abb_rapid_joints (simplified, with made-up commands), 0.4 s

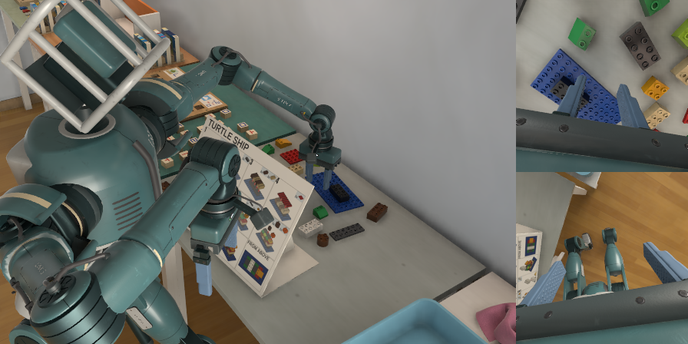R joints 116 40 -87 120 -62 97 -98, 330 -124 1112, 0 0 -100, 0 -100 0, 110. L joints 94 86 -118 87 -89 66 -106, 368 555 828, 1 1 -100, -96 29 -1, 45. Torso joints 387. Base. Camera 602 -789 1795, -24 79 -57, 95 30 1
T_ROB_R: MoveAbsJ [116.4,40.5,-86.7,120.3,-62.0,97.1,-97.8], v10, fine, tool0;
T_ROB_R: g_MoveTo 110.0;
T_ROB_L: MoveAbsJ [93.9,85.8,-117.6,86.8,-88.8,65.9,-106.0], v10, fine, tool0;
T_ROB_L: g_MoveTo 44.5;
Set_torso [386.8];
Set_base [0.0,0.0,0.0];

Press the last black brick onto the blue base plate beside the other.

T_ROB_R: MoveAbsJ [116.4,40.5,-86.7,120.3,-62.1,97.0,-97.8], v10, fine, tool0;
T_ROB_L: MoveAbsJ [90.0,94.5,-116.4,101.4,-95.8,63.6,-56.1], v200, fine, tool0;
Set_base [0.0,-0.1,0.0];
